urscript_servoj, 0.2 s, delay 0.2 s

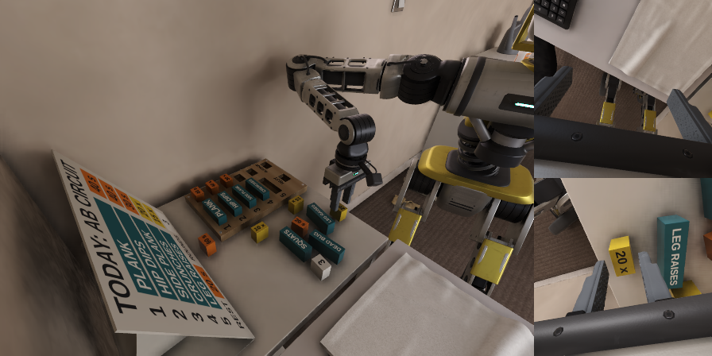R joints 57 85 -72 140 -103 82 -13, 269 -292 54, 0 0 -100, 93 -36 0, 36. L joints 122 28 -102 81 -63 98 -128, 472 133 308, 0 0 -100, 0 -100 0, 110. Torso joints 310. Base. Camera 801 -174 521, -67 -44 -60, -55 84 0
servoj([1.0008, 1.4837, -1.2631, 2.4446, -1.8005, 1.4370, -0.2309]) # right
rq_move(172) # right
servoj([2.1326, 0.4891, -1.7759, 1.4099, -1.0967, 1.7180, -2.2374]) # left
rq_move(0) # left
set_torso([0.310])
set_base([0.000, 0.000, 0.0000])

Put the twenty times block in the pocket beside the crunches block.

servoj([0.9536, 1.4652, -1.2975, 2.4217, -1.8688, 1.3923, -0.2182]) # right
